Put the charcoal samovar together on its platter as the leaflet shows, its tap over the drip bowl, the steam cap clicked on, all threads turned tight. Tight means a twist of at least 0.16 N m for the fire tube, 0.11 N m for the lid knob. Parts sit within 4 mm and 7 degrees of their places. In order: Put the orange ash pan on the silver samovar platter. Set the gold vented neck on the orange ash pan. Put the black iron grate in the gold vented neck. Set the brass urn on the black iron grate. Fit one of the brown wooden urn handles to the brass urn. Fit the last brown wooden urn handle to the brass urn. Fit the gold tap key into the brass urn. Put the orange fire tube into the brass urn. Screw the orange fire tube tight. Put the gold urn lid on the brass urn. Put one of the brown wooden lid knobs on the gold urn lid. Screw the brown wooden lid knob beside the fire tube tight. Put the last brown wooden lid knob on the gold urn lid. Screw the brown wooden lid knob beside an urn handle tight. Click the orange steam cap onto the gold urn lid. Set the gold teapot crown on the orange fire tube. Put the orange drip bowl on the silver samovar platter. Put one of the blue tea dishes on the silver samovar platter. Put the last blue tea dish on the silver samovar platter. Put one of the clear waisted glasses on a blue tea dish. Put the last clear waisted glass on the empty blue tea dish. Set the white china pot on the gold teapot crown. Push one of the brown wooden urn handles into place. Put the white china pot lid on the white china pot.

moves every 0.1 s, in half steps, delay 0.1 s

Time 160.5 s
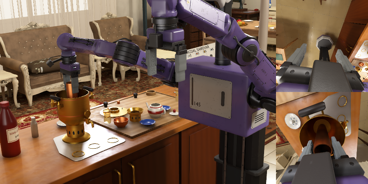C517 R419628683500600500571500429058e485575631 L516569514500600500431500572094e576558553

R500498500500350500500e496512496
R500500500500350500500
R500500500500350500500e496516494
R502500500500350500500
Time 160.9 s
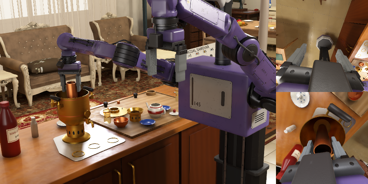C517 R419627683500600500600500502058e485577630 L517569514500600500431500572094e576558553

R502500500500350500500e492516497
R500500500500350500500
R500500502500350498500e492518497
R500500500500350498500
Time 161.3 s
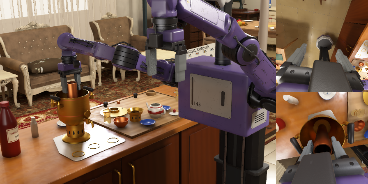C517 R419627683500600500568500573058e484579629 L516569514500600500431500572094e576558553

R500500502500350498500e492520497
R500500500500350500500
R502500500500350500500e494522494
R502500500500350500500
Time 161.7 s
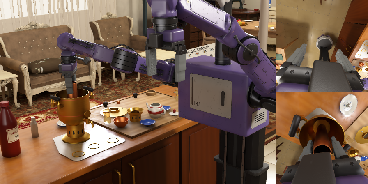C517 R419627683500600500495500600058e483581629 L516569514500600500431500572094e577558553

R502500500500350500500e494524494
R500500500500350500500
R500500500500350500500e492526497
R500500500500350500500
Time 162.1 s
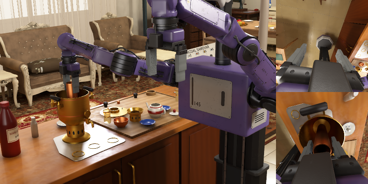C517 R420627683500600500425500566058e482585628 L516569514500600500431500572094e577558553

R500500500500350500500e492528497
R500500500500350500500
R500500500500350500500e490530499
R500500500500350500500
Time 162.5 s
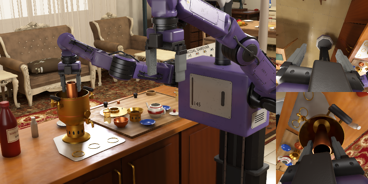C517 R419627683500600500400500492058e481588628 L516569514500600500431500572094e576558553

R500500500500350500500e488532501
R500500500500352500500
R502500500500382500500
R500500500500426500500
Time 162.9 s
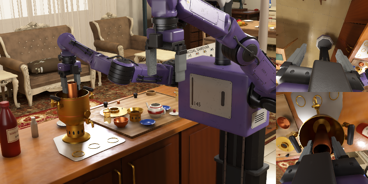C517 R419627683500600500436500423058e479593628 L516569514500600500431500572094e576558553

R502500500500466500500
R500498500500488500460
R500498500500498500460
R500500500500500500490
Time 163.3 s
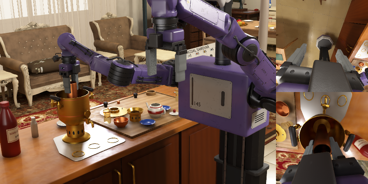C517 R419627683500600500456500410047e479594628 L516569514500600500431500572094e576558553

R500500500500500500490
R500500500500500500490
R500510500e496514500
R500524500500502500500
R500528500500530500500
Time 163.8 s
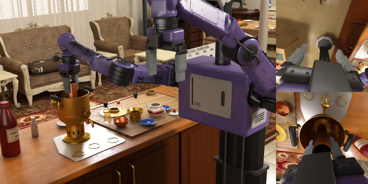C517 R419627683500600500456500410048e479594628 L517569514500600500431500572094e576558553

R500530500500572500500e504506494
R498530500500610500500e508494493
R498530500498632498500e508490495
R496530500498640498500e508486495
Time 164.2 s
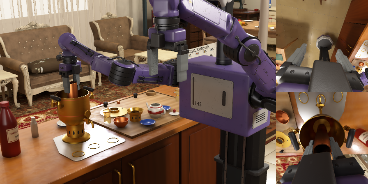C517 R420627683499600501434500425048e479594627 L518569514500600500431500572094e576558553

R496530500498644498500e508486497
R498530500498644498500e508486497
R498530500498644498500e508486497
R498530498498644500500e508490495
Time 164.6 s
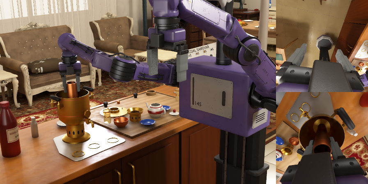C517 R420628683499600501400500490048e480590628 L517569514500600500431500572094e576558553

R496530500498644500500e508486497
R496530500498644500500e508488497
R496528500498644500500e506490498
R496528500498644500500e506492498
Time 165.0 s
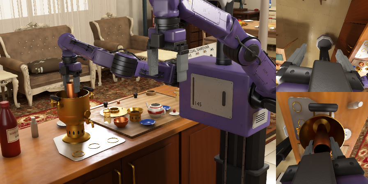C517 R420628683500600501421499561048e482586628 L518569514500600500431500572094e576558553

R496528500500644500500e506496496
R496528500500644500500e506494498
R496528500500646500500e506494498
R496528500500646500500e506494498
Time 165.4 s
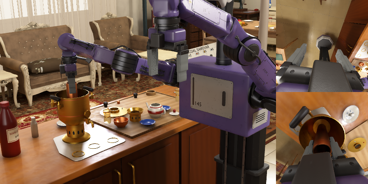C517 R420628683500600500485500599048e483583629 L518569514500600500431500572094e576558553

R496528500500646500500e504496498
R496528500500644500500e504496498
R496528502500644498500e502498498
R496528502498644498500e502498500
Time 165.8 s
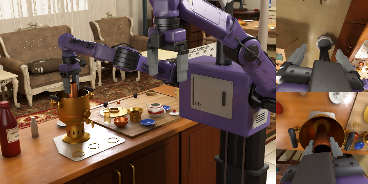C517 R420628683499600501558500582048e484580629 L518569514500600500431500572094e576558553

R496528502498642500500e502498500
R498528502498614500500e502500498
R498528502498574500500
hold
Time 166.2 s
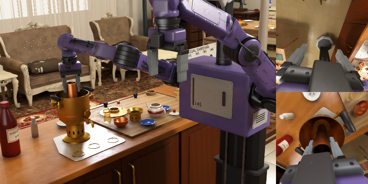C517 R420628682500600501598500522048e484578630 L517569514500600500431500572094e576559553

hold
hold
hold
R496528502498532498500
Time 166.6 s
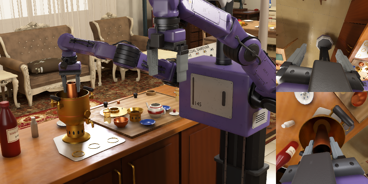C517 R420628682499600501600500507048e484578630 L517569514500600500431500572094e577558553

R496528502498558498500e498506498
R498528502498560498500
R498528502
hold
